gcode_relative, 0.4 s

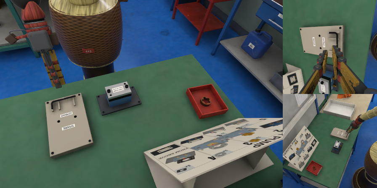R 512 -64 125, 42 11 -90, -87 -24 -44, 13. Base. Camera 953 166 619, -59 11 -80, 11 99 5

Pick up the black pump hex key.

G91 G1 X-0.1 Y-0.3 Z-17.2
